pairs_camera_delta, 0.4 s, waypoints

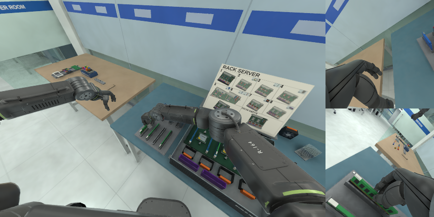R -104 105 712, -1 69 72, -82 -41 39, 0, tips 12 33 104, 20 45 106, 5 45 105, -8 29 54, -18 33 45. L -289 -23 605, 0 69 72, -8 72 -69, 58, tips 13 -4 105, 20 -75 105, 6 -74 105, -8 -34 56, -18 -33 50. Base. Camera 636, 0 -69 -72

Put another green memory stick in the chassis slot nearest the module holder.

R: position x=+50 y=-55 z=-72 rotation rx=+0.3 ry=+0.1 rz=+0.1 thumb thumb_x=+3 thumb_y=+19 thumb_z=-9 index index_x=-2 index_y=-9 index_z=-4 middle middle_x=-1 middle_y=-10 middle_z=-5 ring ring_x=+0 ring_y=+0 ring_z=+0 little little_x=+1 little_y=+0 little_z=+1 | L: position x=+1 y=+0 z=+0 rotation rx=+0.0 ry=-0.1 rz=+0.1 grip=+1 thumb thumb_x=+0 thumb_y=+0 thumb_z=+0 index index_x=+0 index_y=+0 index_z=+0 middle middle_x=+0 middle_y=+0 middle_z=+0 ring ring_x=+0 ring_y=+0 ring_z=+0 little little_x=+0 little_y=+0 little_z=+0 | base forward=+0 left=+0 turn_left=+0.0
